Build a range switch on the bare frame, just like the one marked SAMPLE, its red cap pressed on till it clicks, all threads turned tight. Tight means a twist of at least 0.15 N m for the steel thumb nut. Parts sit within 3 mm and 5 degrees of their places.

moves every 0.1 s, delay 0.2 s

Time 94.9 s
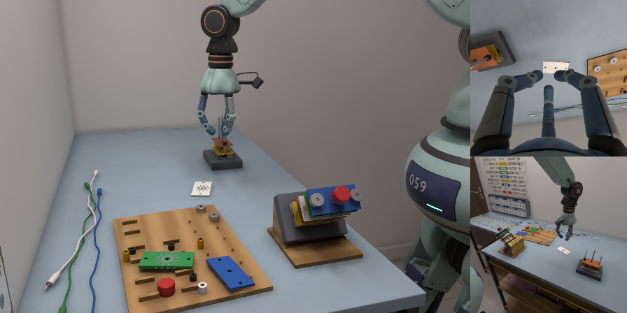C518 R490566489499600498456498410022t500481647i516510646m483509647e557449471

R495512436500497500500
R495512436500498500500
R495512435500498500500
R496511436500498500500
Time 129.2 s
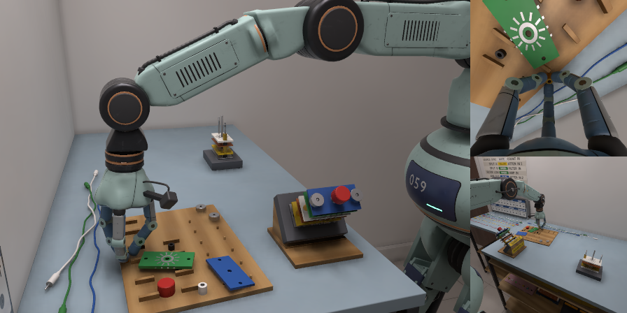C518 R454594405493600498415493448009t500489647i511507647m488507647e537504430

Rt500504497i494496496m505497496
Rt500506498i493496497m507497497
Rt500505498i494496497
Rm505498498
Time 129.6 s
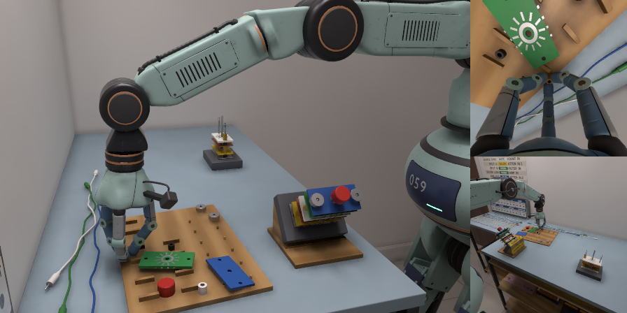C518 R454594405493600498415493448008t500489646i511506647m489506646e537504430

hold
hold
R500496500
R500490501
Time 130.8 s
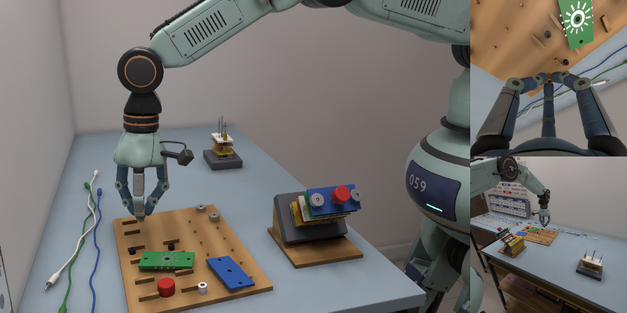C518 R458582425494600497421493439007t500490647i511506647m489506646e539483439

R514487559501490499500
R514488559501490499500
R514488558501490499500
R514487560501489500500
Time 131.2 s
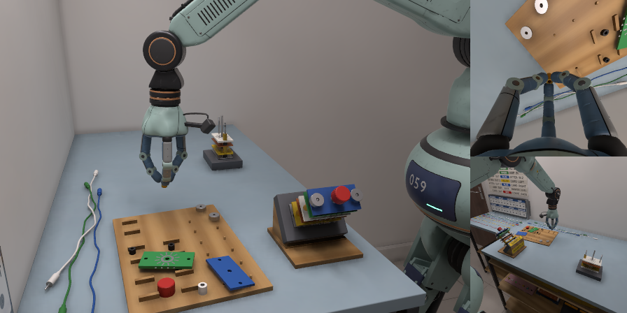C518 R466576454495600497433494426007t500490647i511506647m489506646e543468456

R514487560500489499500
R514487560500490499500
R514488560501490499500
R515488560501489499500
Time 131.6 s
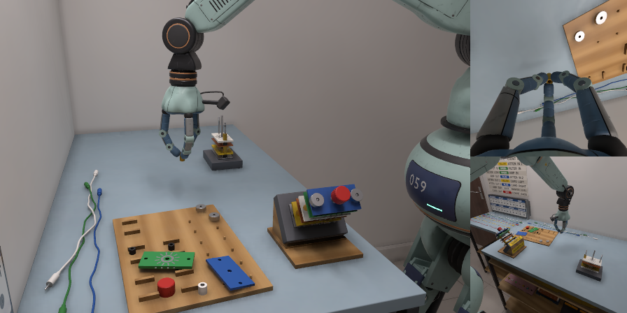C518 R471571477496600496445495417007t500490647i511506647m489506646e546463466

R514488559501490500500
R514487560501490500500
R514488559500490499500
R514488560500490499500
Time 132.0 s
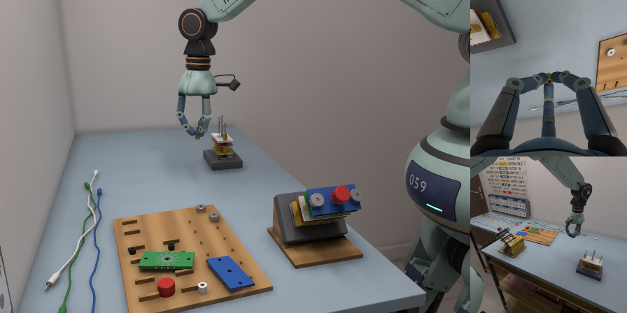C518 R478564507497600496460496408007t500490647i511506647m489506646e551460482

R514488560501489500500
R515488559501489500500
R514489554500491500500
R511493545500493499500
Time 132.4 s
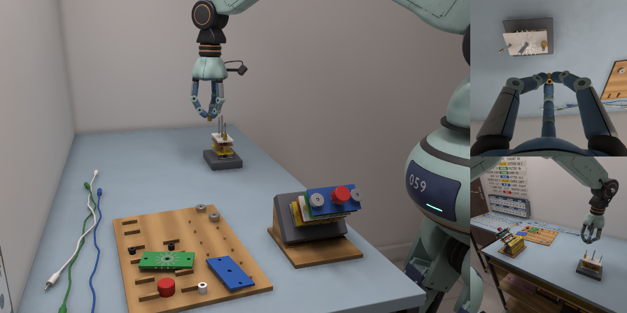C518 R484560530498600496474496404007t500490647i511506647m489506646e554462492

R507501532501494499500
R503510517501497500500
R502508508
hold
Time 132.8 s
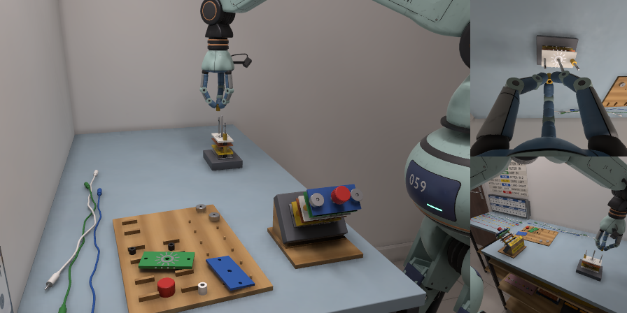C518 R488558548499600496484496401007t500490647i511506647m489506646e556468502

R500500500
hold
hold
hold
R499504500500499499500
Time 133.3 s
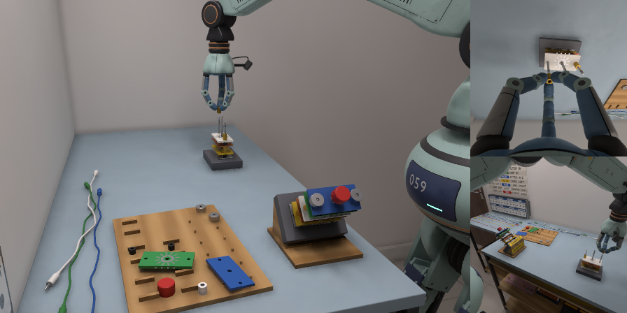C518 R488560549499600496484496401007t500490647i511506647m489506646e556469504

R499509500
R499512500
R500513500499500500500
R500520500
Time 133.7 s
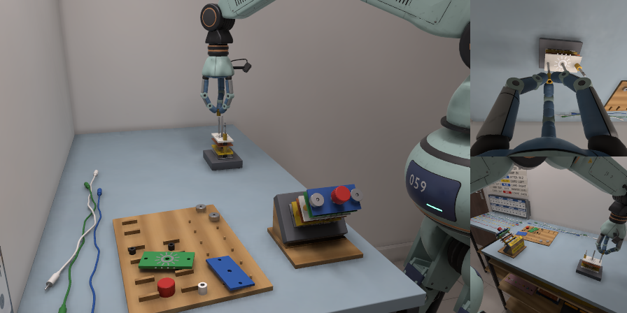C518 R488563549500600496485496401007t500490647i511506647m489506646e554471504

R500526500
R500526500
R500522500i493495496m506500498
R500512500
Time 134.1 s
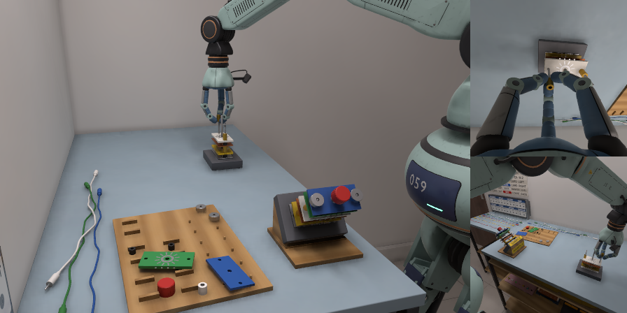C518 R488571549500600495485496401007t500490646i511506647m490505646e553475505

hold
hold
hold
Rt500503499i493497497m504498499
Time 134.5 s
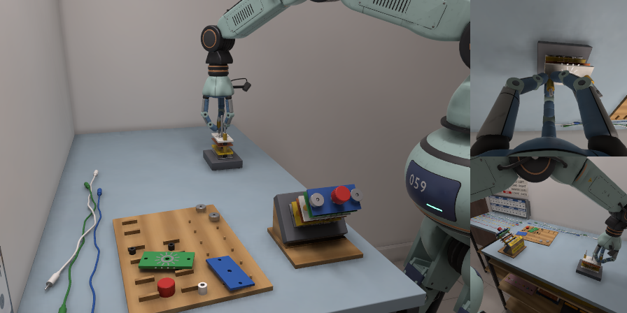C518 R488576549500600495485496401007t500490646i511505647m490507646e552478506

Rt500493503i501502501m495503502
Rt500469508i520513506m477513506
Rt500447505i541525505m453527504
Rt500444500i550529501m451527501
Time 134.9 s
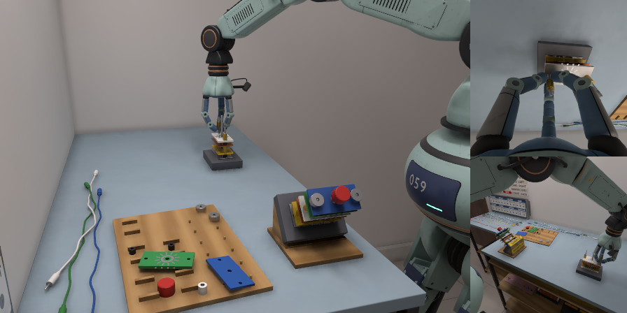C518 R488576549500600496485496401011t500487648i512506647m488508647e552478506

Rt500462495
Rt500476494i526515493m477513494
Rt500487496
hold
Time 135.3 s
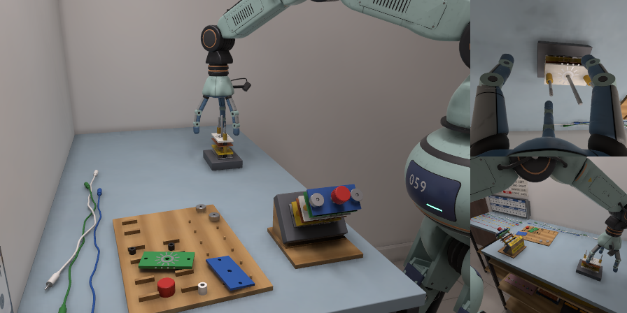C518 R488576549500600496485496401126t500427650i561535651m439535651e552478506

Rt500496498
R500498500t500505499i496498499m504498499
R500488500t500513500i490494500m509494500
R500476499t500513500i490494500m509494500
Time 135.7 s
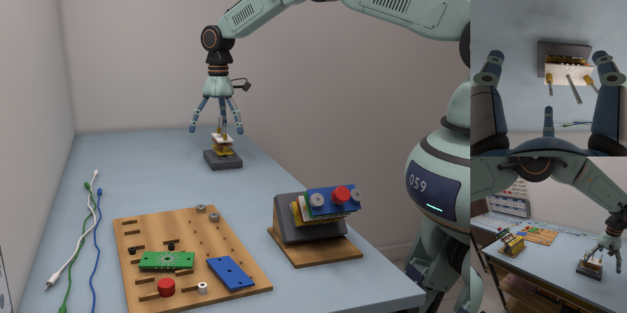C518 R488576549500600496485496401142t500417647i570541647m430541647e552478506

R500462499t500510500i490494500m509495500
R500456494500499500500t500506499i491495499m509495499
R498469474500495500500t500505500i490494500m509495500
R496490452501492500500t500505500i490494500m509495500
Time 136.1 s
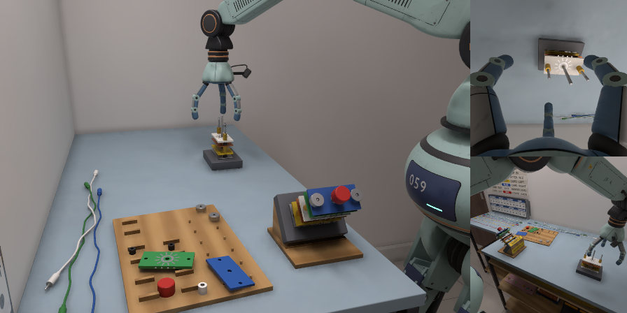C518 R488560548500600496485496401116t500433647i556533647m443533647e555469503

R494503440501490500500t500507500i489494500m510494500
R494510439501490500500t500508500i490494500m509494500
R494512440500490500500t500508500i490494499m510494500
R494512438500490501500t500508500i496497500m510494497
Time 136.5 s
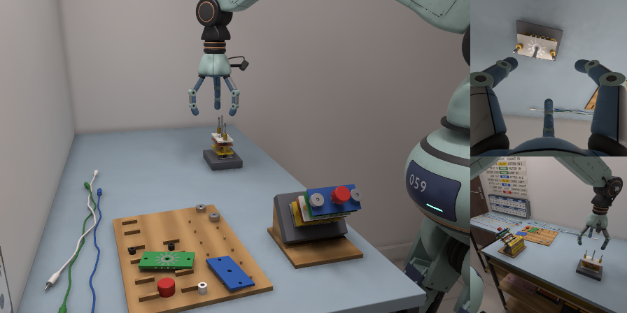C518 R486559528500600497497497400096t500439647i546526647m453527647e555460494

R495512438501490501500t500508500i496498499m504498500
R495512438501490501500t500509500i497498498m504498498
R495512439500490500500t500510497
R494511440500490500500t500502500i494497498m506496497
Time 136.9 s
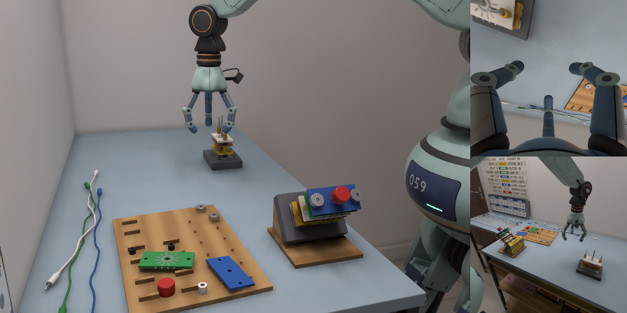C518 R483565497499600499514499401076t500451647i538522645m462522646e553455476

R494512439500490500500t500503499i499500499m501500499
R494512440500490501500t500502499
R494512438501490501500
R495512440501490501500
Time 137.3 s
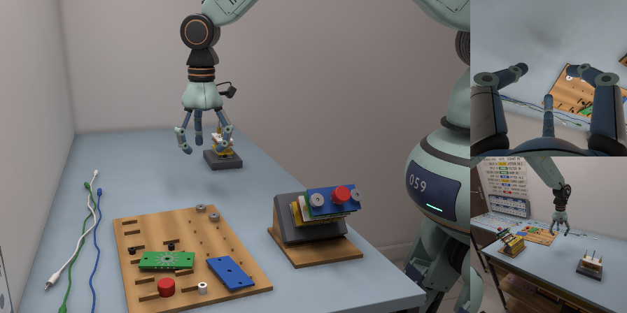C518 R481571470499600500530500405067t500456645i535520644m465520644e550455463

R495513439500490500500
R495512440500490500500
R494511439501490501500
R494512438501490501500
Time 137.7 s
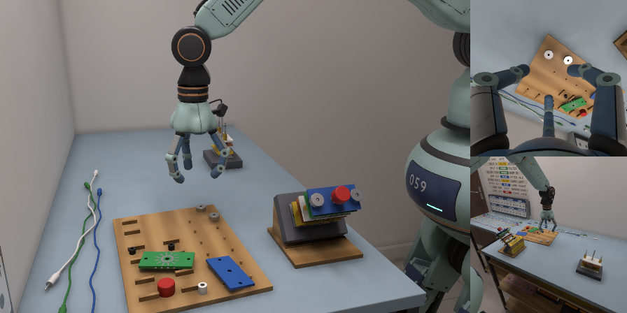C518 R478576443498600501544502410067t500458644i536521644m464521644e548460449

R494513438500490500500
R494512441500490500500
R495513446500490500500
R496514455500492501500
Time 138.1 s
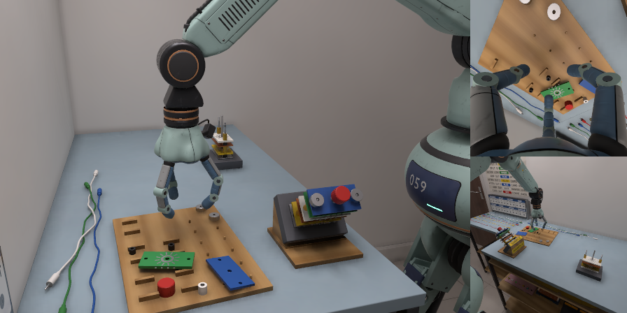C518 R476581420498600502555503417067t500458644i536521644m464521644e546466438

R498517472500496501500
R499519486500498501500
R499512496
hold
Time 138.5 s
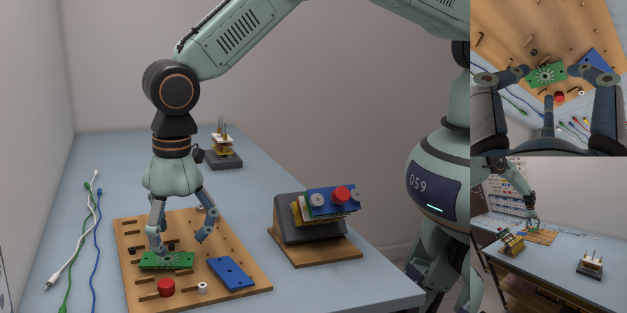C518 R475588403497600503563504423067t500458644i536521644m464521644e545476427

hold
hold
R500506500
R500511500
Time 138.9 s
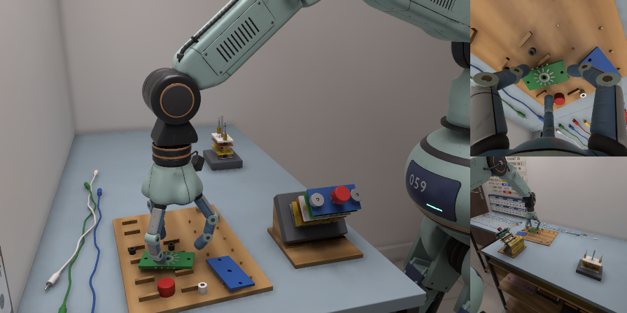C518 R475589402496600503564505423067t500458644i536521644m464521644e544478426

R500513500
R500511500
R500507500
hold
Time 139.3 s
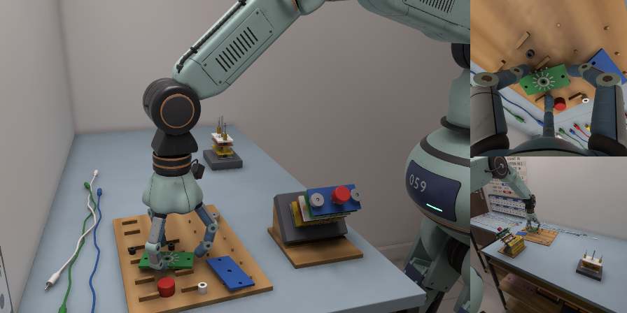C518 R475594402497600503564504423067t500458644i536521644m464521644e543481426

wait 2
R500501500t500506495i490494489m510494489
R500503500t500511490
R500503500t500511489i491494490m509494490
R500503500t500507496i502501501m498501501
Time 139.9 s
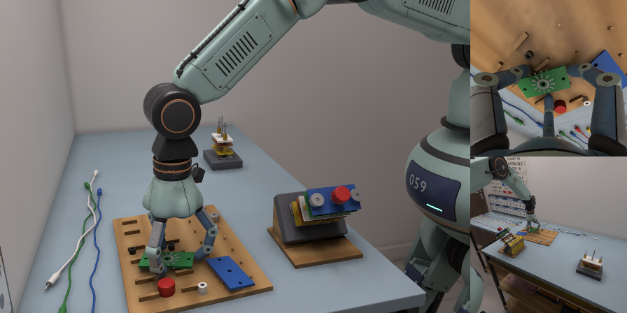C518 R475595402496600503564504423063t500459643i533520642m466520642e543482426

R500503500t500502499i497498498m503498498
R500503500t500498500i498499499m502499499
Rt500499498i498499498m502499498
Rt500501498i499500500m497502501
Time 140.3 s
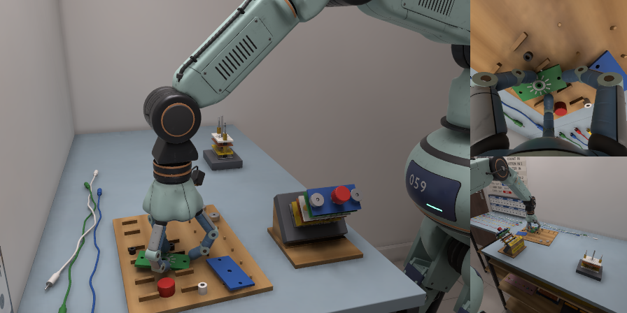C518 R475596402496600503564505423045t500471635i527515635m473516635e543483426

Rt500503499
Rt500502499i495497497m507496496
Rt500505497i490494495m513492493
Rt500501500i501500500m502499498
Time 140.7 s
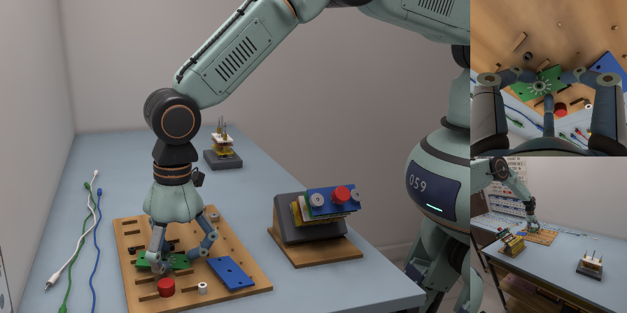C518 R475597402496600503564504423043t500471633i524514633m472516635e543483426

Rm499500501
Rm495502503
Rm498501501
Rt500497500i503502500m497501500
